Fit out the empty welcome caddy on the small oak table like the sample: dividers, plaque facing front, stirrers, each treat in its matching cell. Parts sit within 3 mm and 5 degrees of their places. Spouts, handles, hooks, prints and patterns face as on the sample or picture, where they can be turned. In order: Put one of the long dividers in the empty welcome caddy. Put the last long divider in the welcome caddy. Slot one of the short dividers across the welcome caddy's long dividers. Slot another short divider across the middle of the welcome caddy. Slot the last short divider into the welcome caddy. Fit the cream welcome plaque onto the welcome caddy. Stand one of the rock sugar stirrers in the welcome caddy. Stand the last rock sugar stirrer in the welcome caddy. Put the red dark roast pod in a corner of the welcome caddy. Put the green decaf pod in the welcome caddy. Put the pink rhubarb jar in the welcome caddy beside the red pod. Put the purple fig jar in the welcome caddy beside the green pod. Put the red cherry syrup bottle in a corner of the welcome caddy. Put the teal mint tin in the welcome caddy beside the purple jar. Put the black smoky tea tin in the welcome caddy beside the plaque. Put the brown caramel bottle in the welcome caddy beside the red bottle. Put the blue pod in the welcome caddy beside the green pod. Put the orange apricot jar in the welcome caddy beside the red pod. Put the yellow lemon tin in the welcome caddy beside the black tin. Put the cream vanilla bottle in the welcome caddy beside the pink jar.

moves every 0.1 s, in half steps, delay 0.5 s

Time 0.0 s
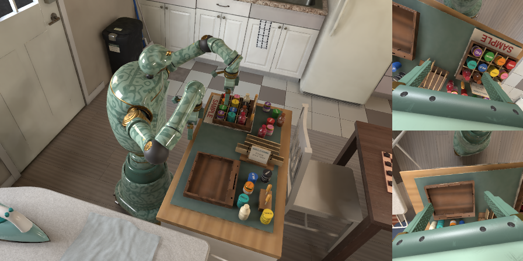C545 R508721474499600500514500599110e475697418 L554723538500600501515499599110e528682605

hold
L500500503
L504500507499498501500
R499498501 L510502516494496503500
R499498501 L517504528491494506500
L524506541489494508500e514530545
L531510554484490510500e516538557
L536514565483486511500e512546569
L539520580483484511500e506554581
L541528597480482511500e502558588
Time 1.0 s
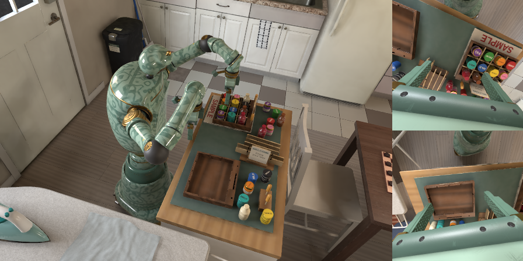C545 R508721474499600500514500599110e475696418 L556724541499600498513502599110e529684608

L543534612480478511500e492562595
L538542628482472510500e479570604
L530548642483470511500e464572606
L521554656484466510500e448568607
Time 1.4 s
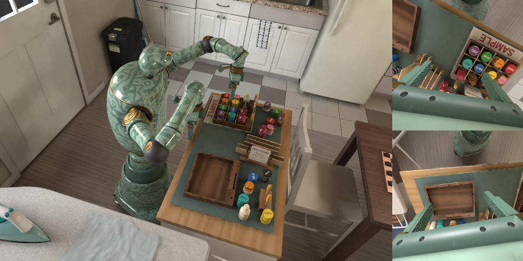C545 R508721474499600500514500599110e475697418 L562726553492599486504514599110e532694623

L508558666489464508500e431566604
L493560675493462507500e421560597
L477558682499460504500e403552592
L460552685504458504500e393534582
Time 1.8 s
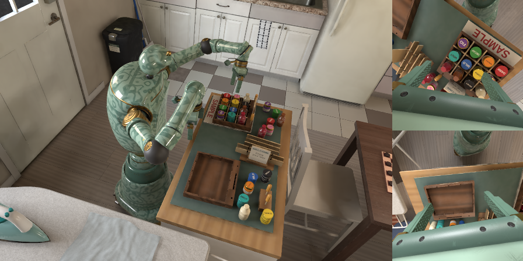C545 R508721474499600500514500599110e475697418 L571734578488595470484528595110e527708645

L440544687508458506500e385522571
L425532680511460506500
L412522670516462504500
L402510660520464506500
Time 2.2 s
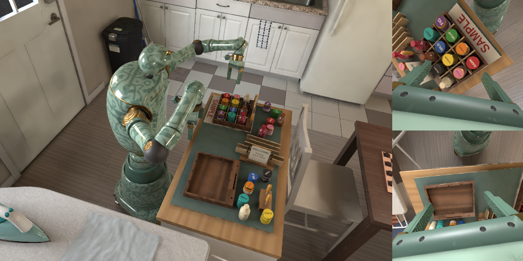C545 R508721474499600500514500599110e475696418 L571747614493591460458534584110e510721666

L397498646523468506500
L397486629524472507500e404466510
L398476611523474509500e412456502
L406470592521476507500e422456495
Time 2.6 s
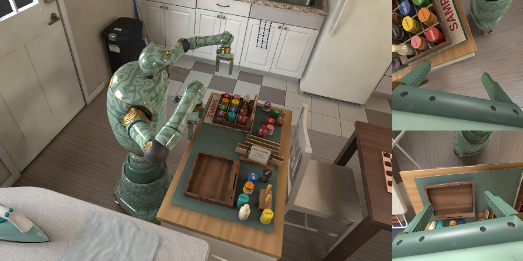C545 R508721474499600500514500599110e475696418 L558756653502593464433528569110e484723679

L416466574520480506500e432460491
L427466560520484506500e444464488
L439470546517488506500e458468488
L454474533513492504500
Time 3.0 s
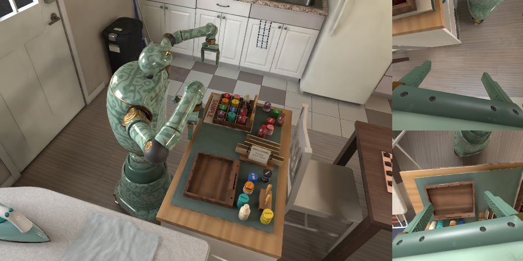C545 R508721474499600500514500599110e475696418 L536754683504598480418515555110e462716682

L470482521508494503500
L484492510
hold
hold
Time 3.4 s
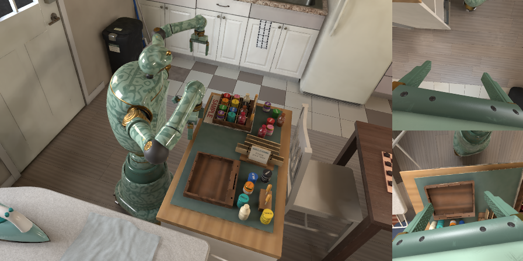C545 R508721474499600500514500599110e475697418 L518747699502600495410504544110e449708679

L500498500
R497490500e493486501 L499490499e494444486
R497474500e484464501 L497474500e493382470
R496458499e479448504 L497456500e502354462
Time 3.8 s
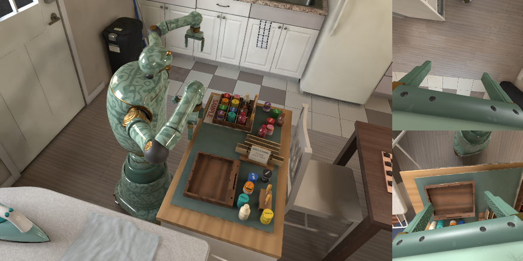C545 R508721474499600500514500599110e475697418 L513744702500600500409500541110e446706678

R496452499e482444504 L500450500e512368463
R500456500e486448506 L503454500e514392469
R503464500e489456503 L504464501e513414479
R503480500e493472501 L503480500e513440485
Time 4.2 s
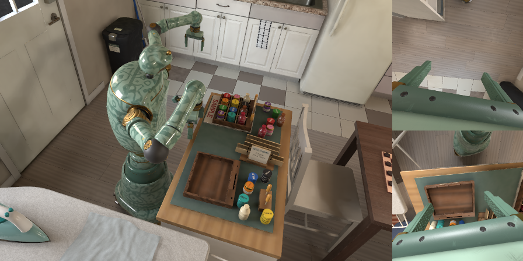C545 R508719474499600500514500599110e473693418 L513742702500600500409500541110e445695675

Le509470489
hold
L501498501
R500498500
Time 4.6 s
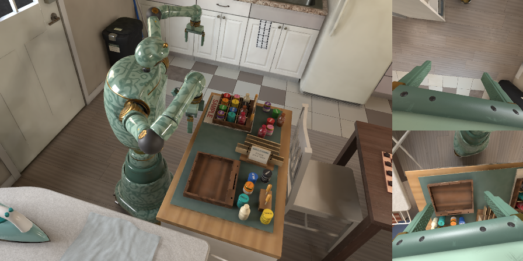C545 R508709474499600500514500599110e470682419 L513732702500600500409500541110e449670669

hold
L499498499 B500500498
B500501493
B499502486
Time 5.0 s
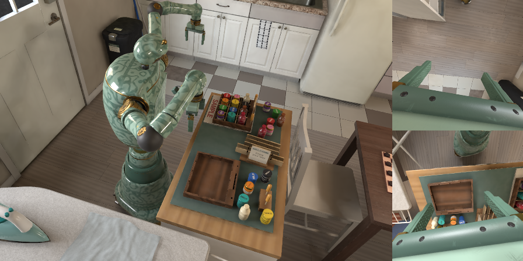C545 R508709474499600500514500599110e470680419 L513732702500600500409500541110e450667668

B499502479
B499503472
B498503465
B498504459
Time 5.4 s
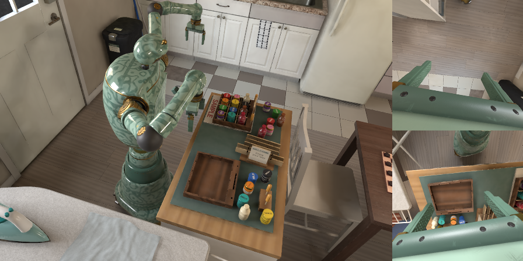C545 R507709474499600500515500599110e469680419 L514732702500600500409500542110e451667668

B498505453
B498506447
B497506441
B497507437
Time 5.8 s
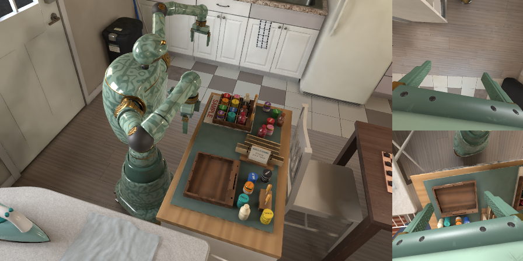C545 R501709469499600500523500597110e458680418 L526732696500600500413500549110e460667667

B497507432
B497508428
B497508424
B497508421
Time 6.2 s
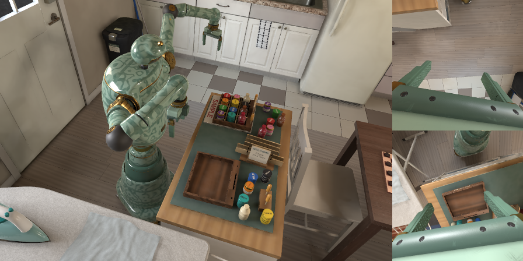C545 R488709463499600500538500593110e437680418 L548732683500600500421500562110e478667665

B496508419
B496509417
B496509415
B497509414
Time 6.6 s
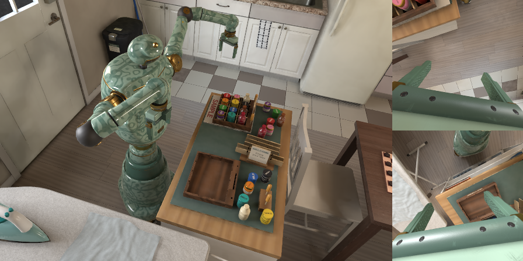C545 R468709457499600501556500583110e409681424 L573732660500600500436500577110e501667656

B497509414
B497509415
B496509415
B496509417
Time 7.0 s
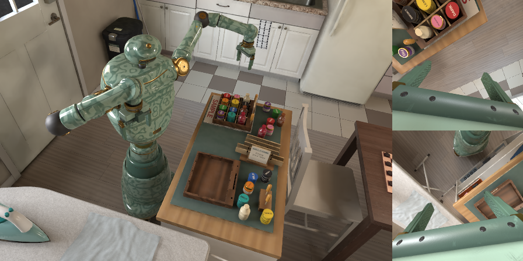C545 R444709456500600501575500566110e379681439 L596732626500600500457500590110e525667641

B496509420
B497508422
B497508426
B497508429
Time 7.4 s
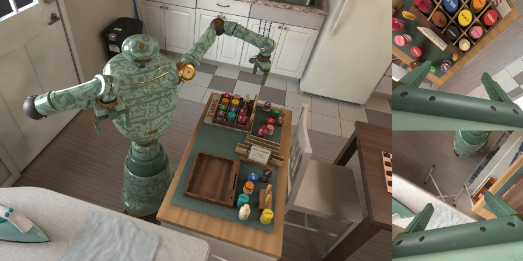C545 R420709461500600501589500545110e353681460 L610732587499600500481500598110e546667619

B497507433
B497506438
B498506443
B498506449
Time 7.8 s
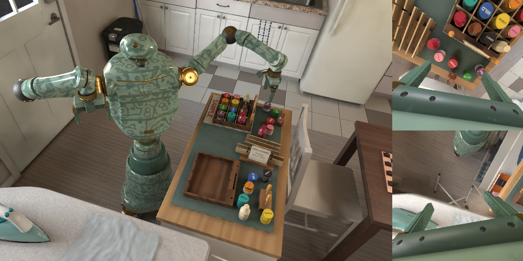C545 R400709470500600501597500523110e335681486 L614732549499600500505500600110e559667595

B498505455
B498504461
B498503468
B499502474
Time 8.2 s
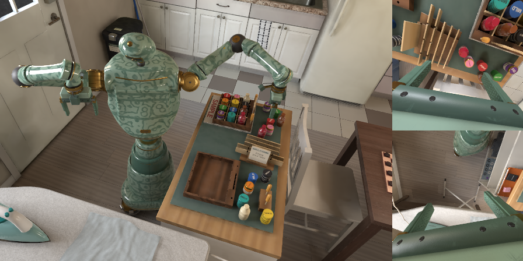C545 R386709482500600501600500504110e324681509 L611732519500600500523500597110e565667574

B499502481
B500501489
hold
hold
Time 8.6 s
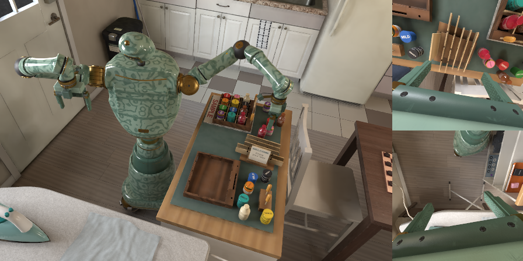C545 R378709490500600501600500492110e320680524 L606732500500600500535500594110e567667561

hold
hold
hold
L500502503
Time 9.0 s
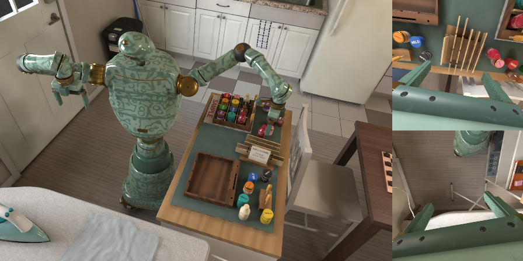C545 R375709493500600501599500489110e319680529 L604732494500600500538500592110e567667556

L501508510501498501500e508514511
L503516517501498504500e518532521
L504524521501498504500e524546527
L503530520501496504500e525556529
L500534514e528566526
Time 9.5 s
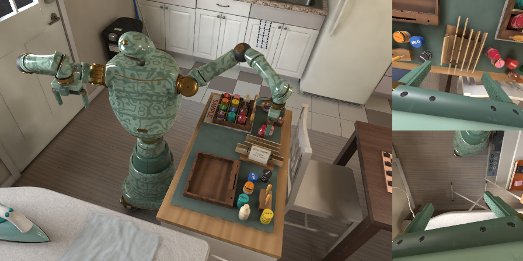C545 R375709493500600501599500489110e319680529 L604732494500600500538500592110e567667556

L500534506e528572520
L499530496e525570509
L499524490500502497500e521564502
L497516486500502494500e516552496
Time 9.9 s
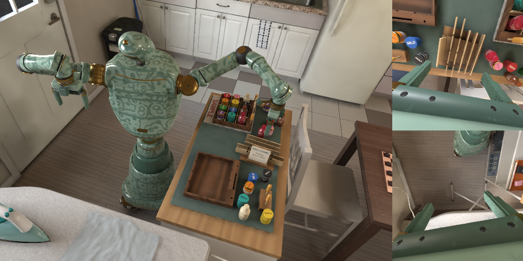C545 R376709493500600501599500489110e319680529 L604737498497600501536500593110e572676562

L499508487499502496500e511536494
L500504492e506522497
L500502497e503508497
L499500499501500499500
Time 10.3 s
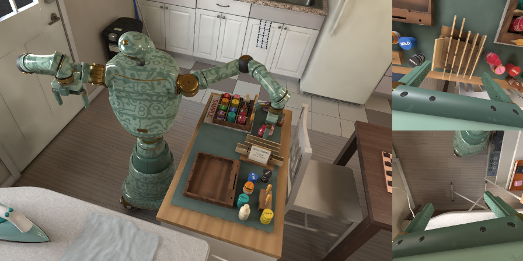C545 R376709493500600501599500489110e319681529 L604743498497600500536500593110e577690564

hold
hold
L500516503
L500536503500500500460
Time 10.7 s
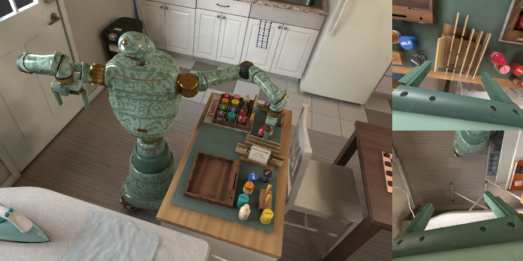C545 R375709493500600501599500489110e319680529 L604744496499600500537500593110e579696563

L503566503500500500460
L501592501500502500460e504530504
L500602503e504530501
L499596501499500499460e504526496
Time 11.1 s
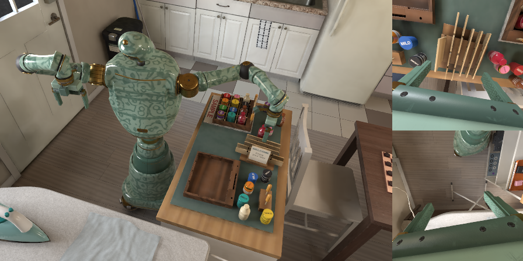C545 R375709493500600501599500489110e319680529 L604746495500600500537500593110e579696563

L504610510511500497460e506522486
L511506494506500503507
L517506506
hold
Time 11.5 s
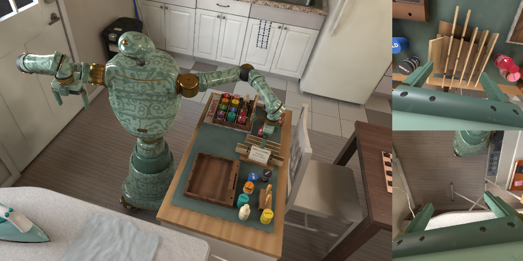C545 R375709493500600501599500489110e319680529 L604758495499600496538504593071e579700565

hold
L496492501504502496500
hold
R503498500 L503500500
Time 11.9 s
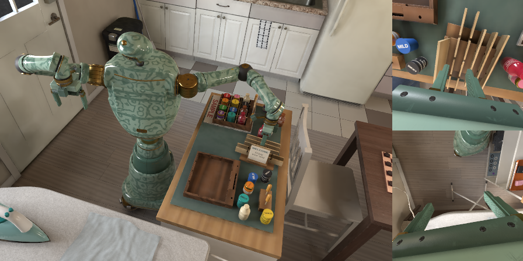C545 R376709492500600501599500489110e319681529 L605760494497600491537510593067e579701567

hold
L500498503500498500460
L499490501500500500460
L496480501500500500460
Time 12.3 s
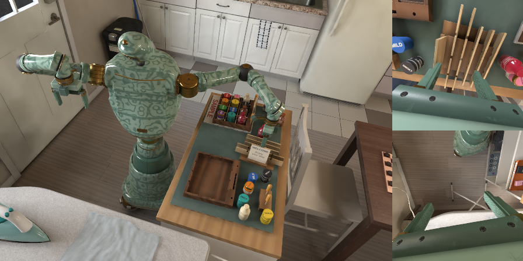C545 R375709492500600501599500489110e319681529 L604760494499600494538506592069e579701565

L482470510501500499476
L462466518504500499500
L440480528507500499500e488482531
L425502535509500497500e487486535
